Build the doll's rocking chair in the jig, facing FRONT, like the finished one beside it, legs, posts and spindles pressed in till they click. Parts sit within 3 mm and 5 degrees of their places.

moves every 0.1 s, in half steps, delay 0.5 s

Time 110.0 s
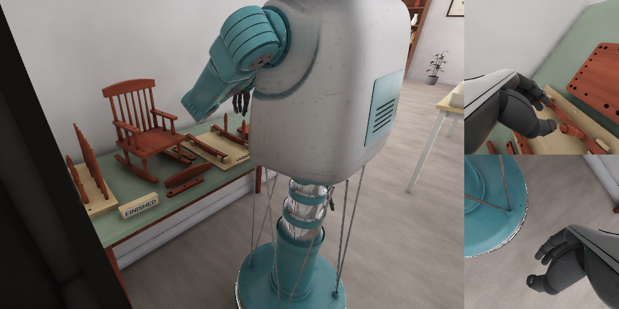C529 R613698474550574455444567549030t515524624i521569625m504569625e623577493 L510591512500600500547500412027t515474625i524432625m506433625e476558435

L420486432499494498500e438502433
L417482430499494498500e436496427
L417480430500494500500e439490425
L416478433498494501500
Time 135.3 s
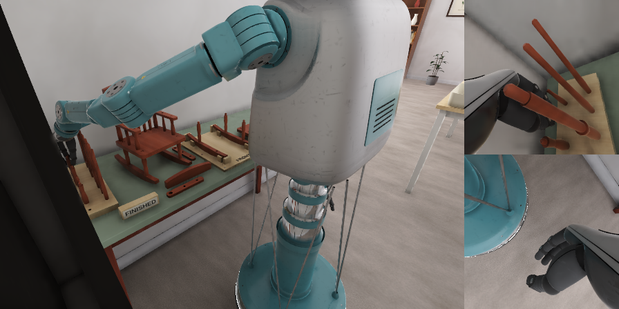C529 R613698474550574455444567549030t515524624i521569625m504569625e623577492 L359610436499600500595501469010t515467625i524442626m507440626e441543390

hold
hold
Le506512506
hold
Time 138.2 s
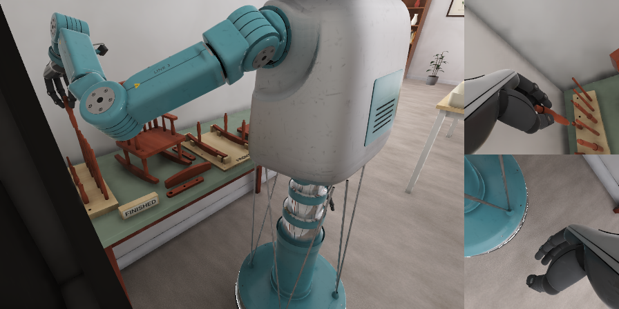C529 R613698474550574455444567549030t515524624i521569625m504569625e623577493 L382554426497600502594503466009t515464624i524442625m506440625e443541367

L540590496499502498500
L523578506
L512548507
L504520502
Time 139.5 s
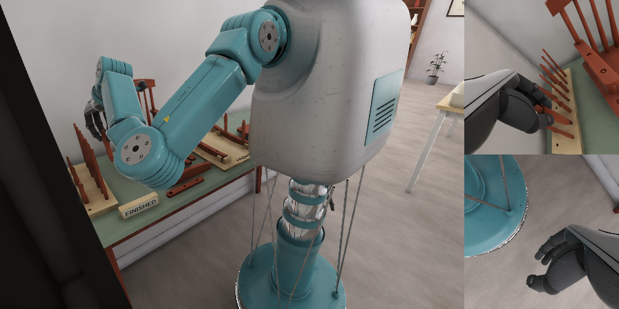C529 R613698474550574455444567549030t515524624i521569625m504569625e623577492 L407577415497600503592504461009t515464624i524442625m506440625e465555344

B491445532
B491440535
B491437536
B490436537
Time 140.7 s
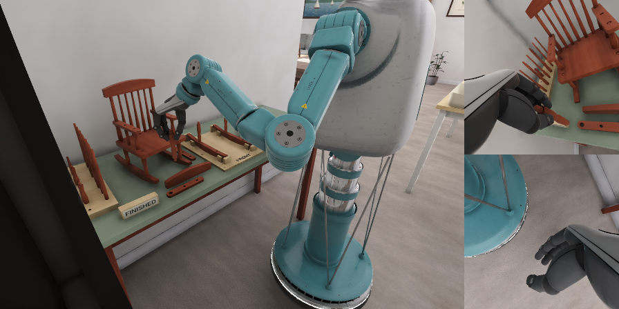C529 R645698523559574469434567534030t515524624i521569625m504569625e650577543 L459576417496600502599504484009t515464624i524442625m506440625e532555362

B498491505
hold
hold
hold
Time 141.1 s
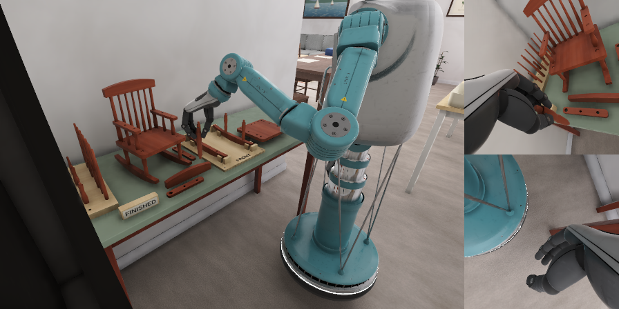C529 R653698542561574474431567529030t515524624i521569625m504569625e656577563 L477576421496600502600504492009t515464624i524442625m506440625e555555372

hold
hold
hold
L500510526501504502500i498506498
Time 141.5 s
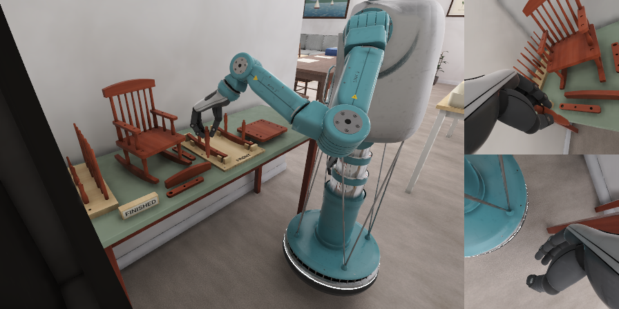C529 R655698547562574475431567527030t515524624i521569625m504569625e658577568 L482576422496600502600504494009t515464624i524442625m506440625e560555375

L503522556501506502500
L503532579502510503500
L504536590503512505500
L505540597503512505500
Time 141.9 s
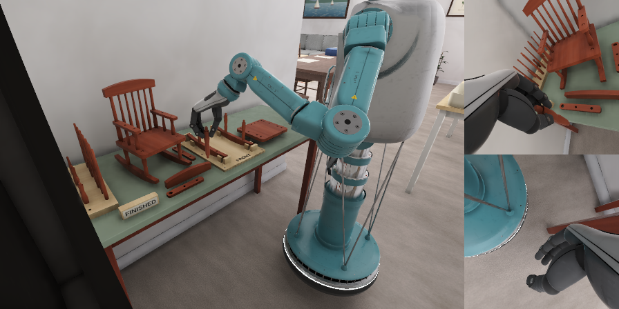C529 R655698546562574475431567527030t515524624i521569625m504569625e658577567 L482577422496600502600504494009t515464624i524442625m506440625e560555374

L505540599505512504500
L505540599505512504500
L504538598505512504500
L504538595504512502500
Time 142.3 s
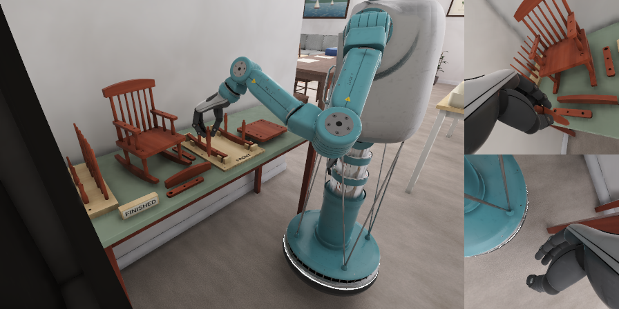C529 R655698546562574475431567527030t515524624i521569625m504569625e658577567 L482581432495600503599505490009t514465624i523442625m506440625e557558378

L505538592504512502500
L505532578502512503500
L503524560502508503500
L502512532504504502500
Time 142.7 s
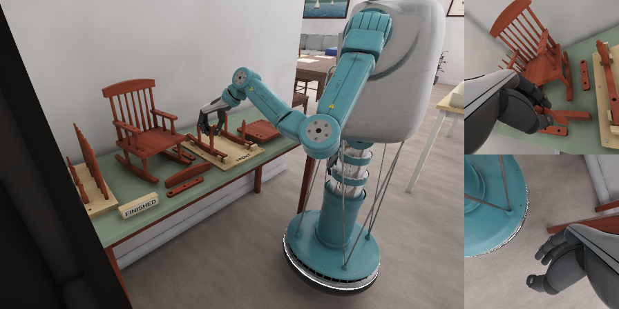C529 R655698546562574475431567527030t515524624i521569625m504569625e658577567 L483589452493600506598508482009t514465624i523442625m506440625e554565390

hold
hold
L499500498500500500500
hold
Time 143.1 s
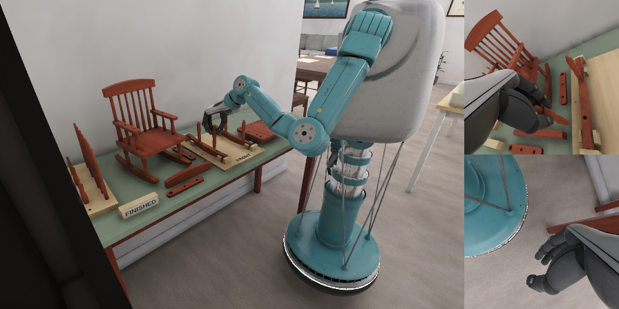C529 R655698546562574475431567527030t515524624i521569625m504569625e658577567 L484597471491599509596511474009t514465624i523442625m506440625e552571403

L506506506499500503500t503487496i499507497m500507497
L516518518497500507500t503486496
L519522521497500507500
L510514512498498504500
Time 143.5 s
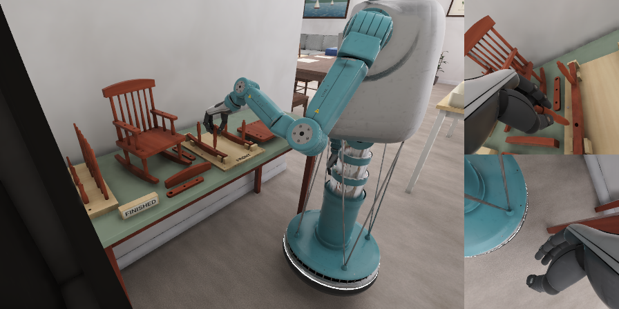C529 R655698546562574475431567527030t515524624i521569625m504569625e658577567 L484598475491599510595512472009t514465624i523442625m506440625e552573405

L502508503
L502506499500500500500
L502504496
L504502495
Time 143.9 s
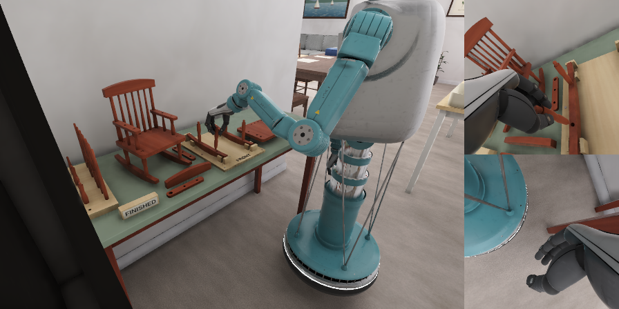C529 R655698546562574475431567527030t515524624i521569625m504569625e658577567 L486600478488599509595514472008t515464624i524442625m507440625e554574406

L500502500498500497500
L494502506493500493500
L490502511489500490500
L489504512489500490500
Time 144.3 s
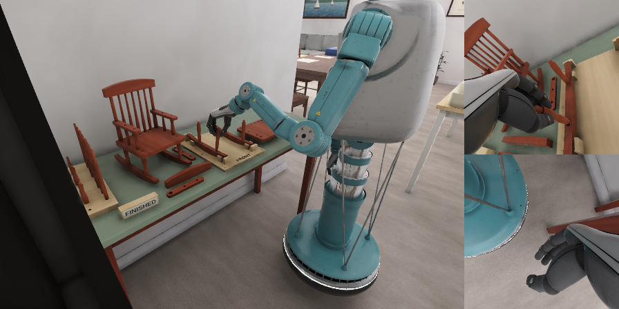C529 R655698546562574475431567527030t515524624i521569625m504569625e658577567 L487602479487599509595515472008t515464624i524442625m507440625e555575408

L490506511489500490500
L494508509492500491500
L496510505
L498510501498500497500
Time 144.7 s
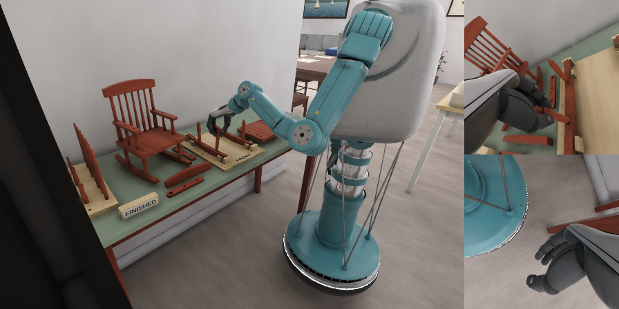C529 R655698546562574475431567527030t515524624i521569625m504569625e658577567 L487602479490599506595512472008t515465624i524442625m507440625e554575408

hold
hold
L494496509
L486486516
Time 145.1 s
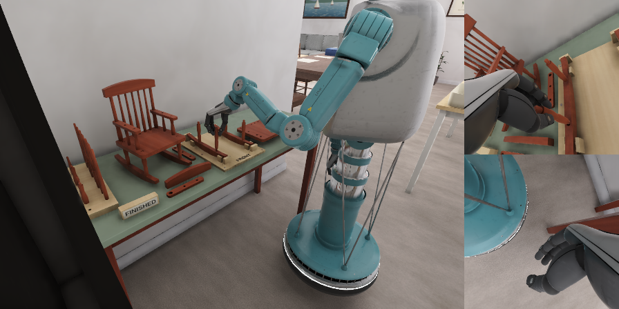C529 R655698546562574475431567527030t515524624i521569625m504569625e658577567 L485602481495600499596504471008t515465624i524442624m507440625e549573414

L488486515
L494492506
hold
hold
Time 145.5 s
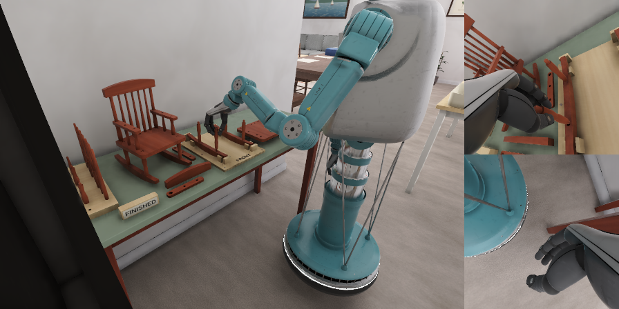C529 R655698546562574475431567527030t515524624i521569625m504569625e658577567 L485602481496600499596504472008t515465624i524442624m507440625e549573415

hold
Lt501486495i499506498
hold
L500502500
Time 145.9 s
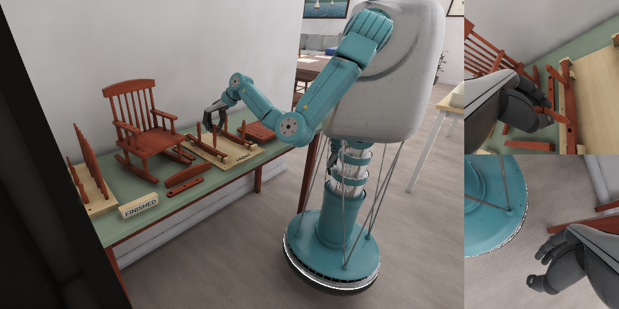C529 R655698546562574475431567527030t515524624i521569625m504569625e658577567 L483600483496600498596503471008t515465624i524442624m507440625e546573418

L500504500
L500506500
hold
L500504500499500498500
L502506499
